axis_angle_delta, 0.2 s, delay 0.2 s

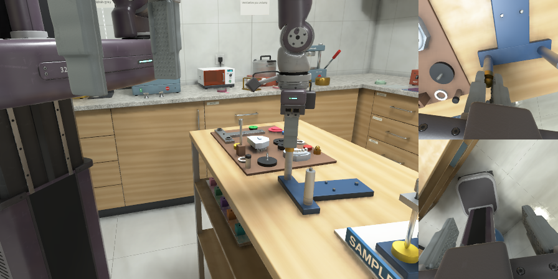R 316 -151 1166, 0 0 -100, 0 -100 0, 94. L 389 266 971, 1 0 -100, 19 -98 0, 12. Base. Camera 489 -351 1187, -42 85 -33, 90 44 -3

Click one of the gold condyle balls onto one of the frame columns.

right position: -0.1 0.0 0.0; rotation: 0.53 -0.85 -0.05 0.1
left position: -0.1 0.0 0.0; rotation: 0.06 0.99 -0.12 0.1; gripper: 2.7
base: 0.0 0.0 0.0
